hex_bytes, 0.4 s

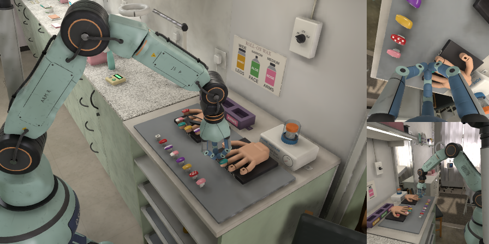R 101 654 747, 10 99 6, 84 -12 54, 1, tips 0 -8 146, 7 4 145, -7 4 146. Base. Camera 1619, 0 58 82, 100 1 0

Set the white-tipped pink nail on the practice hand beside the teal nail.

B8456679A675813809D138007C380783582380E7C68248107FB800800
